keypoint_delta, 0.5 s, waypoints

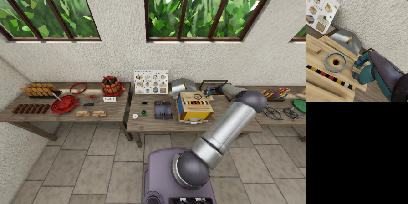R 499 723 640, -5 100 0, 0 0 100, 12, tips 15 32 124, 24 59 125, 7 60 125, -10 43 57, -21 38 54. Base. Head 0 52. Camera 1759, 0 79 61, 100 0 0

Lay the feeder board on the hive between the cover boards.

R497536495509502518510501494t502527489i497486494m498487494r500499499l501500500 B500500500
